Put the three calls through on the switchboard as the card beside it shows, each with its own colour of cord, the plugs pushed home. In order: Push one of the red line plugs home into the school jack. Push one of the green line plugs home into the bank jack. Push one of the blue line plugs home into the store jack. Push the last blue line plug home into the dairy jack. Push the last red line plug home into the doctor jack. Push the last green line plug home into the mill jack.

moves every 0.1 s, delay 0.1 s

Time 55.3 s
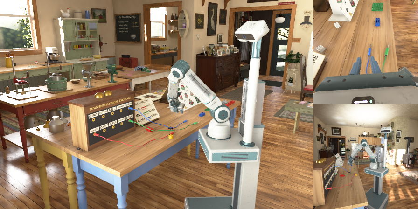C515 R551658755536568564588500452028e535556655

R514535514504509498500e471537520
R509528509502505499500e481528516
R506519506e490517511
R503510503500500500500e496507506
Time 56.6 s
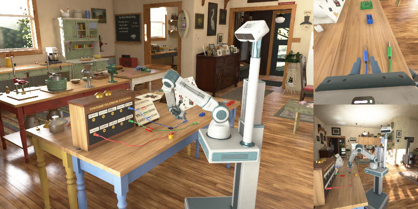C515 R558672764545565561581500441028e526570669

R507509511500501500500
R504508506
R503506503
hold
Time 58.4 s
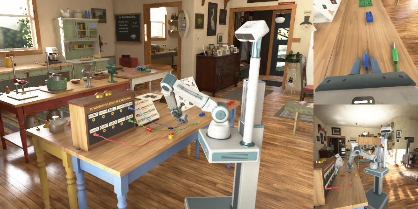C515 R561678768546565561580500440028e524576673

hold
R500500500500500500472
hold
hold
hold
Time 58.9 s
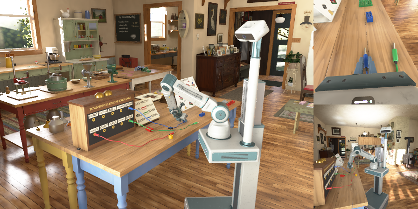C515 R561678768546565561580500440013e524576673

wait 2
R500494499
R500487499
R498476496
R495467492500499500500
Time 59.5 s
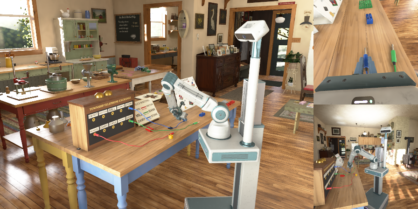C515 R561674768546565561580500440013e525574672

R490459485499496501500
R485455479499493501500
R481456473498490501500
R477459468498488501500
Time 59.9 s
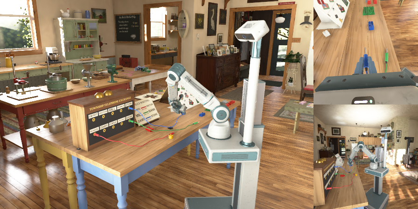C515 R556657760540566563584500446013e535558664

R474464464498487501500
R473467462498486501500
R471471460498486500500
R470474459498487500500
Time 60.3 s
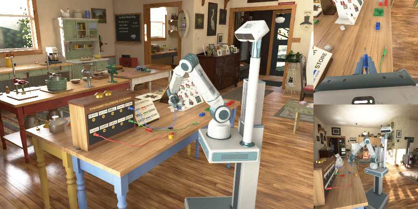C515 R543640742524569568594500466013e558538647

R468478457498487500500
R467480457498487501500
R467483456498486501500
R466485455498486500500
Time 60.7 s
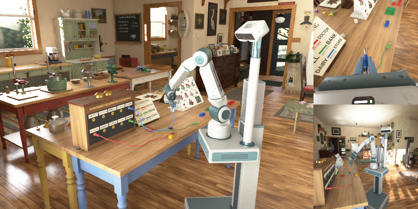C515 R532632726512571570598500483013e572532644

R465488454499487500500
R464490454499487500500
R463492455499486500500
R463494455499486500500
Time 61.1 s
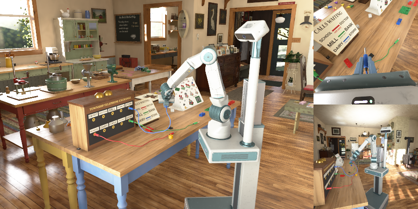C515 R515627704497572569600500505013e582529642

R462497455500486500500
R462499455500487500500e491505481
R461501455500486500500
R460503455500486501500
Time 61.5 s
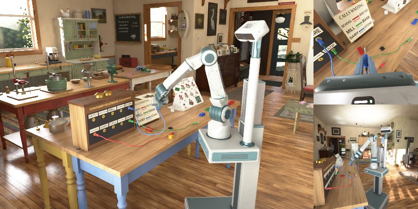C515 R499626685483572567597499525013e579530635

R459505457501486501500
R458508458501486501500
R458510459501486501500
R457512461501486501500
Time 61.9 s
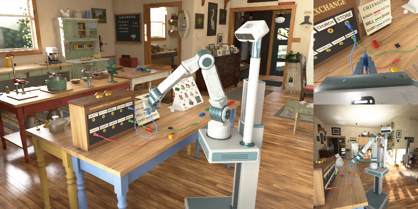C515 R482629666469571564590500544013e571535626

R456514464501486501500
R454516466501486501500
R452519469502486502500
R451521473502486502500e471527479
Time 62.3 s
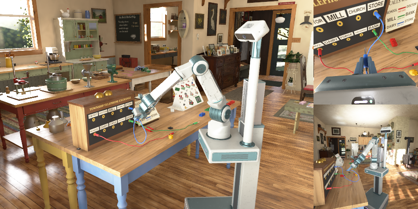C515 R463636651456569558579500561013e560544618

R450524478502486502500e470529482
R449525484501487502500e468530487
R449526492501488502500e466531494
R450526500501489502500
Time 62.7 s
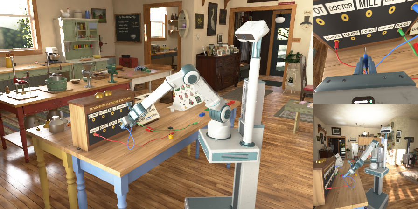C515 R442647643444566550567500574013e546556612

R456522508501492502500
R465516513500495501500
R476508514500498501500
R486503511
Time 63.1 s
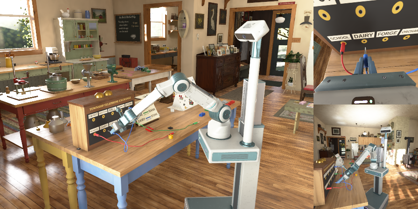C515 R427654647440565546561500580013e535566616

R494500506
R498499502
hold
hold
hold
